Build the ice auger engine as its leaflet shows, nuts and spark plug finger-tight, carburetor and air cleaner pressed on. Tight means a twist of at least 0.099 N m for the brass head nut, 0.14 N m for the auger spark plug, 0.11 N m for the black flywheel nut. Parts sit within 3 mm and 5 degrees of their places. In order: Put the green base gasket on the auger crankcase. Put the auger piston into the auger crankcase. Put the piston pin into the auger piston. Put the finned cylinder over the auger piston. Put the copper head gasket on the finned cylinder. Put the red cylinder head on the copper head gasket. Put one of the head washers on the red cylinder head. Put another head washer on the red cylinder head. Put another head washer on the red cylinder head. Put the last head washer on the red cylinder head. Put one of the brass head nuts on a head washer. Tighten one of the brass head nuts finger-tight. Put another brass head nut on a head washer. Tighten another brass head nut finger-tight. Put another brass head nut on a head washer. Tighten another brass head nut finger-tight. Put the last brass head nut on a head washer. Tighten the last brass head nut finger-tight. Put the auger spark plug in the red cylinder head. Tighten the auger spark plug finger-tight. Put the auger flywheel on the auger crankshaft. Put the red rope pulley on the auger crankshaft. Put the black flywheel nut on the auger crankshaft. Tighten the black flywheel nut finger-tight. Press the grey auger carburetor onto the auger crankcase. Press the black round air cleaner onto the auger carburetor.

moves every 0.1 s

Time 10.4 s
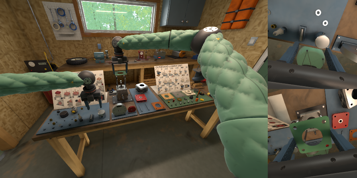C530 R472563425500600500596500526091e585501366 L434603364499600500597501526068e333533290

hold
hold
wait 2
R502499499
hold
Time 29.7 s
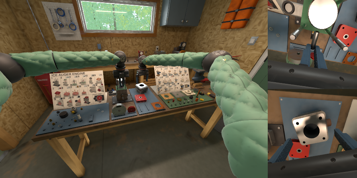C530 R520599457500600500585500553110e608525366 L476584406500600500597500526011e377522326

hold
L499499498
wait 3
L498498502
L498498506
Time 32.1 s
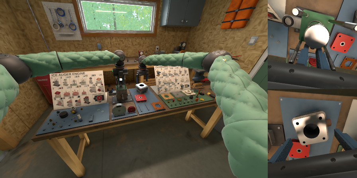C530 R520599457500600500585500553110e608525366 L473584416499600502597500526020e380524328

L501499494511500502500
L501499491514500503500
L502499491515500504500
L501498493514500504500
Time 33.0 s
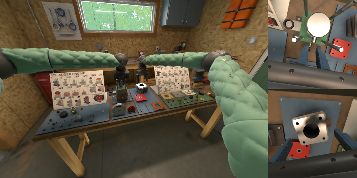C530 R520599457500600500585500553110e608525366 L474584412492595529597500526020e375517323

hold
hold
hold
hold
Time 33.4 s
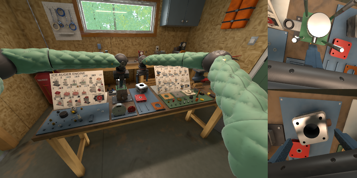C530 R520599457500600500585500553110e608525366 L474584412492596529597500526000e375517324

hold
L499498499
L498498502
L498498505
L498499507
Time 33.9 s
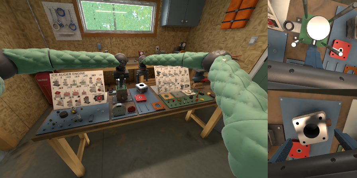C530 R520599457500600500585500553110e608525366 L473584414492596529597500526000e375517324

L498499507
L497498506
L497498505
L498498503
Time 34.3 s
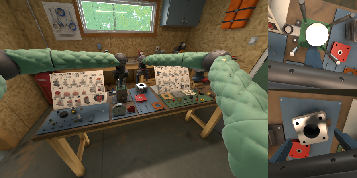C530 R520599457500600500585500553110e608525366 L472584417492596528597500526000e376518325

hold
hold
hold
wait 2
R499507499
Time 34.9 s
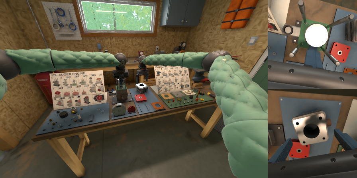C530 R520599457500600500585500553110e608525366 L472584417492596529597500526000e376518325

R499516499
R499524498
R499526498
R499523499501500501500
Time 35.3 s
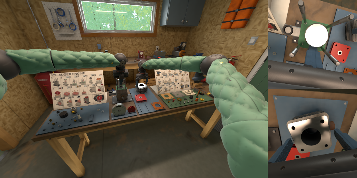C530 R519610457500600500585500553110e608530367 L472584417492596529597500526000e376518325

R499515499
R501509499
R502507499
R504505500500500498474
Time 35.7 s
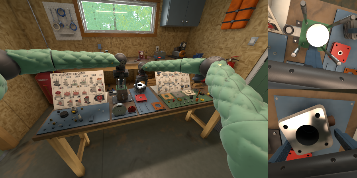C530 R518613457498600500585502553110e608533368 L473584417492596529597500526000e377518325

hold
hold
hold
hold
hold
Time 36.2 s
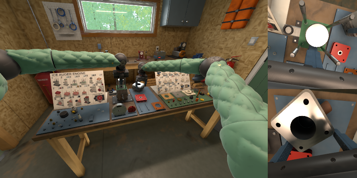C530 R518613457498600500584502554104e608533368 L473584417492596529597500526000e377518325

hold
hold
R504500499500501499510
R502500499
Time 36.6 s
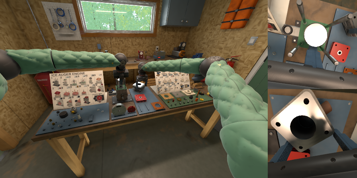C530 R519614457500600500585500553109e608533368 L473584417492596529597500526000e376518325

R501500499500500500500
hold
R498495494e493501503 L500496493
R499491488e497498501 L502493485
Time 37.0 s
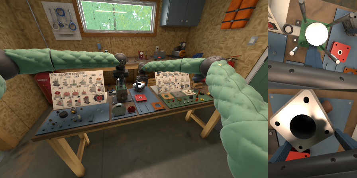C530 R519614455500600500585500553110e608532367 L473583416492596529597500526000e376518324

R499483487e498495500 L498493479500498499500
R499474491500501500500 L488497476499495498500
R497472497500505500500 L474504474498492497500
R496478502500512500500 L462510473497490496500
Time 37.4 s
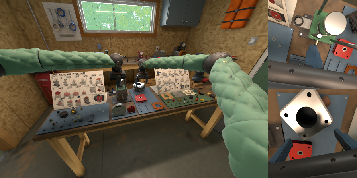C530 R519604454499600500587500548110e610527366 L466584406493596527594497534000e368517320

R495484504500517500500 L456513472497488496528e464512478
R495489504500518499500 L454513470497487496500e463512475
R496492504500518500500 L455512469497487496500e464513474
R496493504500519500500 L455513469496486496500e465515473
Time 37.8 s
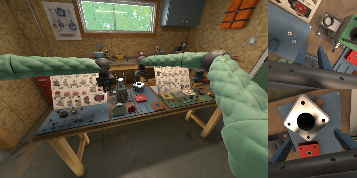C530 R518601456500600500597500523110e608525367 L447590394495597522586493551028e351521307

R495495504500518500500 L455513470496486496500e467515472
R495496504500518500500 L454514471496487497500e468516471
R495496504500518500500 L455514471497487497500e469515469
R495496504501518500500 L456514471497487497500e471515468
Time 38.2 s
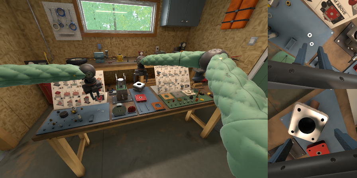C530 R516600458500600500600500496110e604524368 L428596381496599516573492568028e336525292

R495497504501518500500 L456513471496487497500e472516467
R496497504500518500500 L454515470496486497500e473517465
R495497504500518500500 L456515471497487498500e476516466
R495498504500518500500 L455517470496487498500e477518465
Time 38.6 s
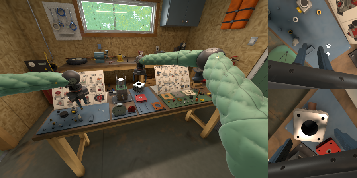C530 R513599460500600500595500469110e601523369 L409603369497599510558493581028e324531275

R496498504500518500500 L457516471496487498500e480516466
R497499504500518500500 L457517471496487498500e482515465
R497499504500517500500 L457518472497487499500e484516466
R497498503500514500500 L457518472497487499500e485516465
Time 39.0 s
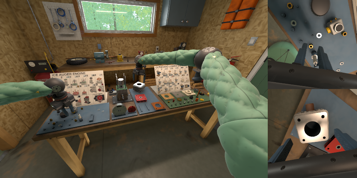C530 R512599463500600500584500446110e598522370 L390612357499600505541496591028e315537257

R498498502500509500500 L463517475497488499500e488514470
L467515478497489499500e491514475
L476510483497492500500e495510485
L484507488498495500500e497506491
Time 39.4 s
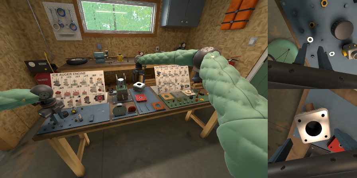C530 R511599463500600500581500441110e597522370 L377618349500600501527499596028e311542244

L491504493499497500500
hold
hold
L501498499
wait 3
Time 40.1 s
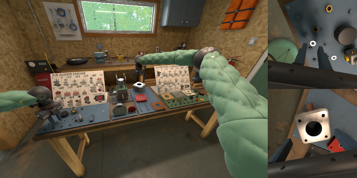C530 R511599463500600500581500441110e597522370 L375619348500600500526500597028e310543241

R502498498 L503498500
hold
L502498500
hold
hold
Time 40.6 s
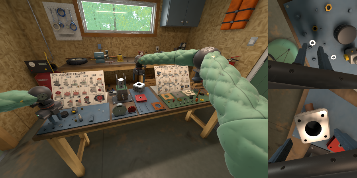C530 R512599463500600500581500441110e597522370 L376619348500600500526500597028e310543241

R503507500
R506516500
R507524501500501500500
R505527501
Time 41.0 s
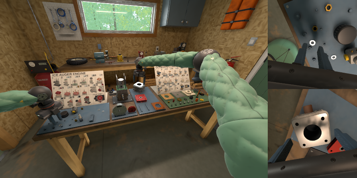C530 R513605464500600500581500441110e598525371 L376619348500600500526500597028e310543242

R503524500
R502517499
R501509499e490507504
R501505498e491505503
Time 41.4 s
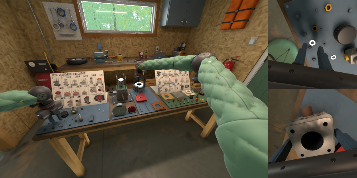C530 R513614464500600500581500441110e597528372 L376619348500600500526500597028e310543241

hold
hold
R501499500500500500474
hold
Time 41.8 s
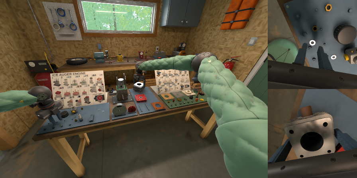C530 R514614463500600500581500441110e597528372 L376619348500600500526500597028e310543241

hold
hold
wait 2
R501489499
R501478499
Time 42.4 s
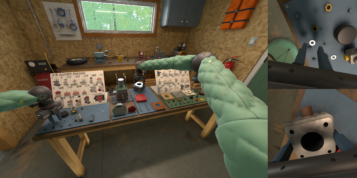C530 R514613463501600500581499441096e597528371 L376619348500600500526500597028e310543241

R500460499
R499445497501501501500
R497439496501502501500e492482498
R496440495501502500500e488480498
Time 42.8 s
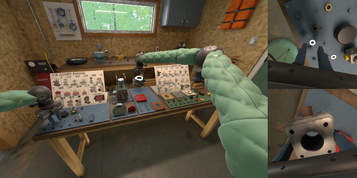C530 R513593462500600500580500439096e598520369 L376618348500600500526500597028e310543241

R493443494501503500500e486480498
R491443492500504500500e485480498
R488444489500506500500e484480498
R486445485501507500500e484480498
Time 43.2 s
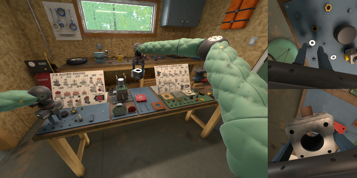C530 R508572458501600500575500434096e597510366 L376619348500600500526500597028e310543241

R481448481501509500500e483481497
R478452479500510500500e479481498
R473457475500512500500e478481498
R469462472500514501500e478481497
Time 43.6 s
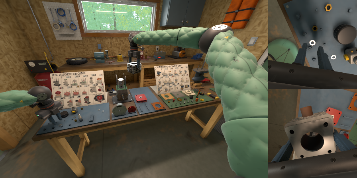C530 R498554449501600500563500422096e593500363 L376619348500600500526500597028e310543241

R467471469501515501500e478484498
R466479467501516500500e477486499
R464487466500517500500e475488500
R465493466500517500500e474490501
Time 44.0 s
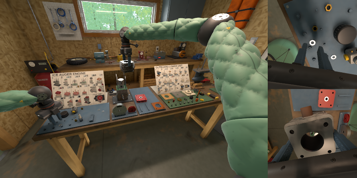C530 R483548435500600500542500409096e587491360 L376619348500600500526500597028e310543241

R470498470500514500500e476494502
R475501475500511500500e478497503
R483501483500509500500e482500504
R490500489500506500500e485501504
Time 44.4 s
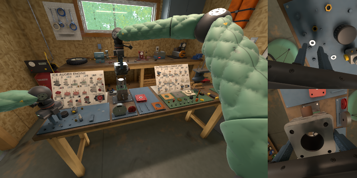C530 R472550426501600500527500404096e582488359 L376619348500600500526500597028e310543241

R497498494e489503504
Re491504504
hold
hold
R501499499
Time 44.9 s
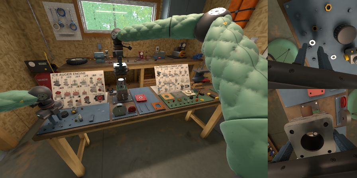C530 R472551425501600500526500403096e581487359 L376619348500600500526500597028e310543241

R500504499
R501506500
R502505500
R502509499
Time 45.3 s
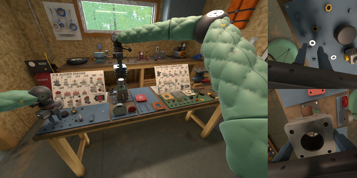C530 R472555425501600500526500403096e581489360 L376619348500600500526500597028e310543241

R501514498e491510507
R501515499e490510507
R501512499e491510507
R502509499e492510507
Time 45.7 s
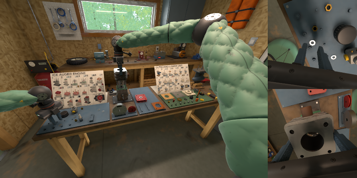C530 R471563425501600500526500403096e581491362 L376619348500600500526500597028e310543241

R502508498e492510507
R502513499e491512508
R502519499e491514510
R501525499e491517511
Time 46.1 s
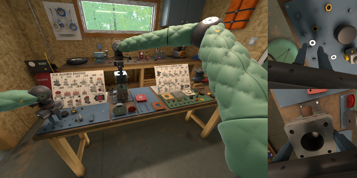C530 R472569425501600500526500403096e581494363 L376618348500600500526500597028e310543241

R501524499e491516510
R501518499e490513508
R502511498
R502505498
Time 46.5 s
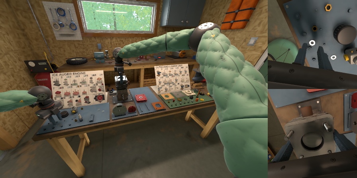C530 R471580425501600500526500403096e581498365 L376619348500600500526500597028e310543241

R502502499
R501499499
hold
hold
